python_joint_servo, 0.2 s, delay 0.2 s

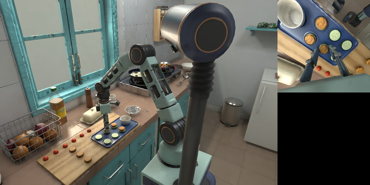R joints 15 31 11 104 -8 46 -52, 513 -48 63, -1 0 -100, -80 60 0, 44. Torso joints 319. Base. Camera -209 618 750, 52 -74 -42, -82 -58 0
arm.servo_j([0.254, 0.545, 0.200, 1.814, -0.146, 0.801, -0.908])
arm.gripper.move(0.044)
torso.move(0.319)
base.move(0.000, 0.000, 0.000)

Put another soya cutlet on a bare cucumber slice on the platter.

arm.servo_j([0.162, 0.458, 0.223, 1.884, -0.136, 0.818, -0.796])
arm.gripper.move(0.049)
